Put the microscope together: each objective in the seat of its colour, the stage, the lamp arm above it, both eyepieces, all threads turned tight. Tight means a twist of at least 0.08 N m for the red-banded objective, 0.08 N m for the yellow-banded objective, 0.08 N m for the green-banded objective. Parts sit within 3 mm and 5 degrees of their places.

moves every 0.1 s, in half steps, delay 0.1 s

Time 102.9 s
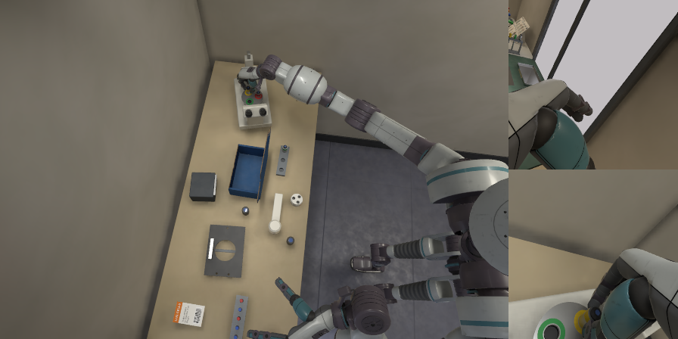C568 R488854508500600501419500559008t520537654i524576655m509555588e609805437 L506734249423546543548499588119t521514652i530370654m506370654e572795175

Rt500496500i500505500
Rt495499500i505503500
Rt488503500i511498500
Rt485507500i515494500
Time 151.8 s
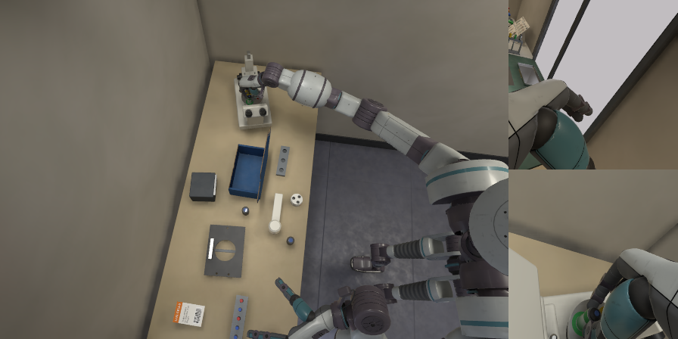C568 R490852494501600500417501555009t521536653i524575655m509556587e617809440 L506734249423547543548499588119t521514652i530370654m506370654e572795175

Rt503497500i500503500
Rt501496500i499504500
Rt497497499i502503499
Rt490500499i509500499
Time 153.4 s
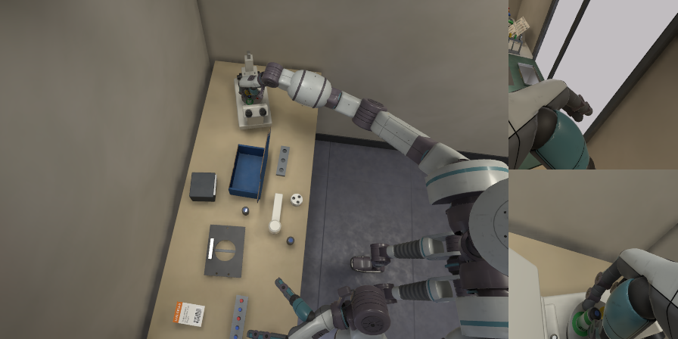C568 R490852494501600500417501555004t513539653i532573655m509556587e617809440 L506734249423547543548498588119t521514652i530370654m506370654e572795175

Rt511509497i494492497
Rt510510497
Rt509511497
Rt504498500i499502500
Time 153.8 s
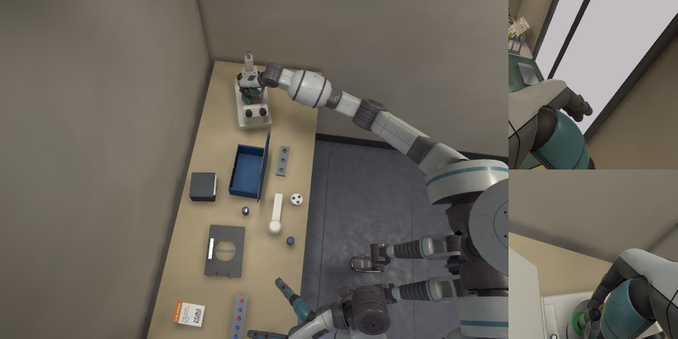C568 R490852494501600500417501555009t521536653i524575655m509556587e617809440 L506734249423547543548499588119t521514652i530370654m506370654e572795175

Rt503496500i499505500
Rt500496499
Rt493498500i506502500
Rt486503500i513497500
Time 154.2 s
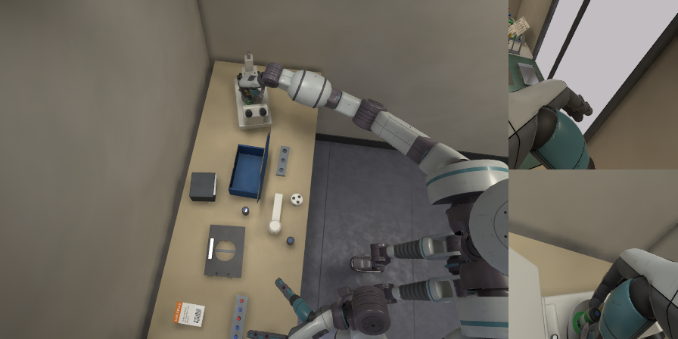C568 R490852494501600500417501555015t521533653i525580655m509556587e617809440 L506734249423546543548498588119t521514652i530370654m506370654e572795175

Rt483508500i516492500
Rt488510499i511491499
Rt497509500i503491499
Rt505510500i496490498
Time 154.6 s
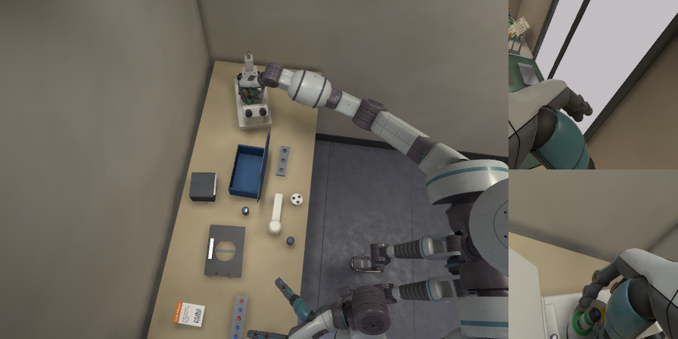C568 R490852494501600500417501555001t505542653i541570655m509556587e617809440 L506734249423546543548498588119t521514652i530370654m506370654e572795175

Rt508510499i493489497
Rt510506500i495493498
Rt509506499i495494498
Rt510505499i495495497
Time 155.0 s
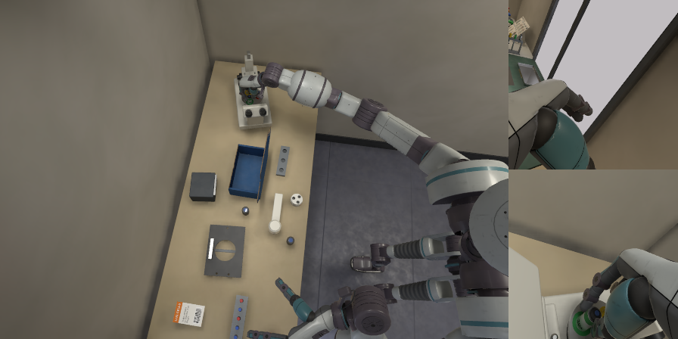C568 R490852494501600500417501555000t508543653i537568655m509556587e617808440 L506734249423546543548498588119t521514652i530370654m506370654e572795175

Rt511506498i494495497
Rt512506498i494495497
Rt512507498i494494497
Rt512508497i494493497
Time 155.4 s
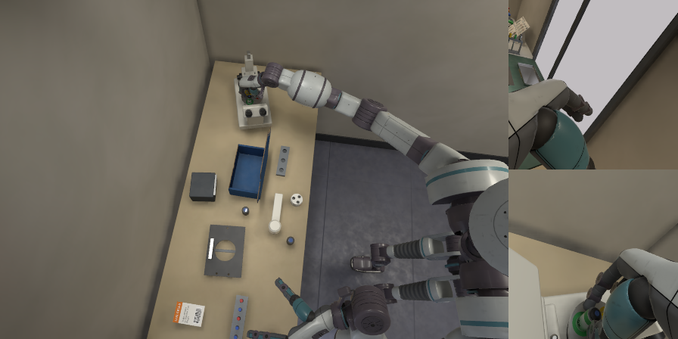C568 R490852494501600500417501555006t514538653i531573655m509556587e617809440 L506734249423547543548498588119t521514652i530370654m506370654e572795175

Rt511510497i495492497
Rt509511497
Rt504499500i497501500
Rt503496500i499504500
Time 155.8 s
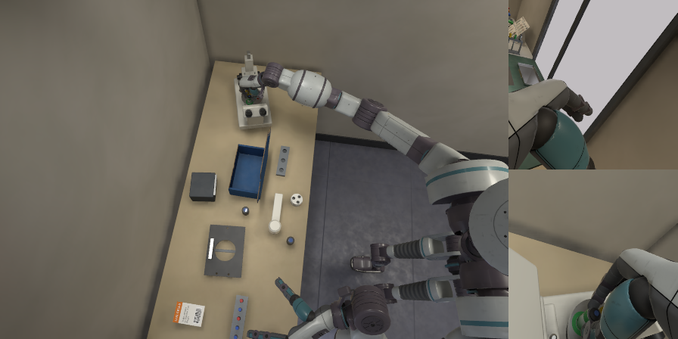C568 R490852494501600500417501555009t522536653i524576655m509556587e617809440 L506734249423546543548499588119t521514652i530370654m506370654e572795175

Ri499504500
Rt496497499i503503499
Rt488501500i510499500
Rt483506500i515494500
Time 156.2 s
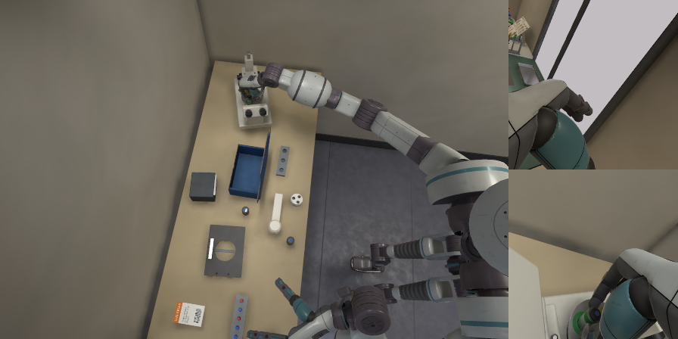C568 R490852494501600500417501555015t518533653i528579655m509556587e617809440 L506734249423546543548498588119t521514652i530370654m506370654e572795175

Rt485509500i514491500
Rt493510499i506491499
Rt503510499i499491498
Rt508511499i494490498
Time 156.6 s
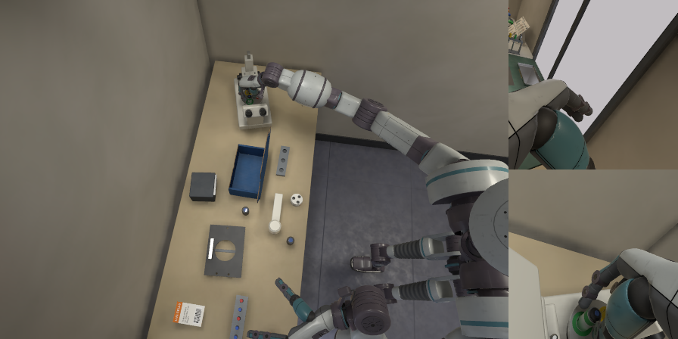C568 R490852494501600500417501555000t505543653i540569654m509556587e617809440 L506734249423546543548498588119t521514652i530370654m506370654e572795175

Rt510507500
Rt509506500i495494498
Rt510505499
Rt511506499i495495497
